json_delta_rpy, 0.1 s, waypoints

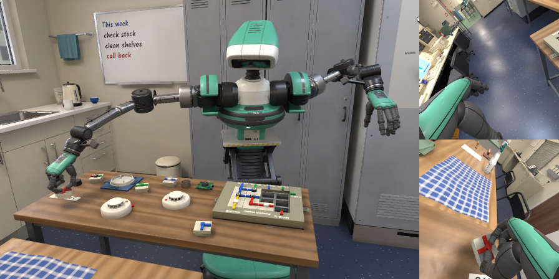R 455 -736 856, 3 -2 -100, 84 -54 4, 5, tips 18 32 106, 18 59 108, 7 45 63, -10 41 57, -22 41 52. L 374 401 1035, 0 1 -100, -100 1 0, 96, tips 15 12 123, 21 -106 124, 4 -106 125, -13 -107 122, -28 -104 102. Base. Camera 1335 -193 1287, -96 -1 -28, 0 100 -3

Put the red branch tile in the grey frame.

{"right": {"position": {"x": 19.6, "y": 130.1, "z": 20.0}, "rotation": {"roll": 0.1, "pitch": 0.1, "yaw": 25.2}, "grip": 0.00, "thumb": {"thumb_x": -0.7, "thumb_y": 3.4, "thumb_z": -2.1}, "index": {"index_x": 0.7, "index_y": -4.0, "index_z": -2.1}, "middle": {"middle_x": 0.0, "middle_y": -0.3, "middle_z": 0.5}, "ring": {"ring_x": -1.0, "ring_y": 0.8, "ring_z": 0.6}, "little": {"little_x": 0.3, "little_y": 0.0, "little_z": -0.2}}, "left": {"position": {"x": 0.5, "y": 0.9, "z": 0.5}, "rotation": {"roll": -0.6, "pitch": 0.1, "yaw": 0.3}}, "base": {"forward": -0.2, "left": -0.7, "turn_left": 0.0}}
